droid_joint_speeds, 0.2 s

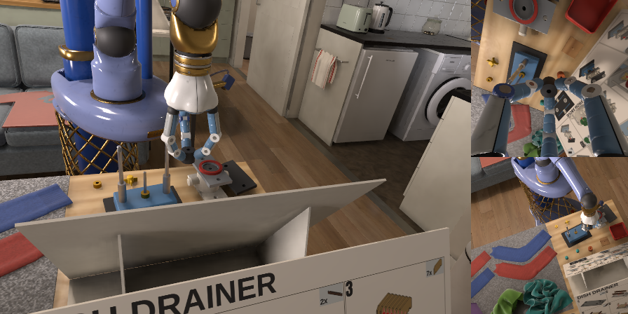R joints 14 29 6 87 -3 63 15, 557 -80 977, 1 0 -100, 93 -38 1, 20, tips 0 -19 146, 16 9 146, -15 9 146. Torso joints 503. Base. Camera 980 -380 1285, -61 61 -52, 65 75 12

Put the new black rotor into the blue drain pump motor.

[0.36, -0.58, 0.02, 0.62, 0.04, -0.08, -0.70, 0.96, 0.000, 0.000, 0.000, 0.000, 0.000, 0.000, 0.000, 0.000, 0.000, 0.000, 0.000, 0.000, 0.00]
